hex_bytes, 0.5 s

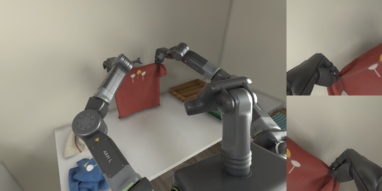R 72 352 991, -26 84 48, -41 -54 73, 0, tips 15 36 125, 22 50 126, 2 49 127, -12 47 122, -28 84 110. L -180 351 852, -26 84 47, 41 54 -74, 0, tips 14 -35 125, 21 -51 126, 1 -50 127, -12 -47 121, -28 -84 110. Base. Camera 675, -2 51 86, 100 5 0

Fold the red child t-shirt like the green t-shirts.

7FA55E8C791B7FE807FFF8008008008008008008008008008008008008008008007FCAA18D16ED80A7F8FFF800800800800800800800800800800800800800800800800800800
